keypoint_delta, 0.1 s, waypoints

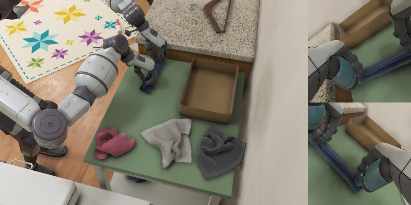R -48 1023 1023, 0 100 0, 100 0 -4, 0, tips 21 54 151, 31 69 154, 6 67 152. L 3 1024 1184, 0 100 0, -96 0 27, 0, tips 23 -51 151, 31 -69 154, 7 -64 152. Camera 1079, 0 76 65, 100 1 0

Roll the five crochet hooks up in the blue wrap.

R498502501496500498505500498t503522490i498483493m501495498 L496500499500500502500500502t502478491i498519492m500505497
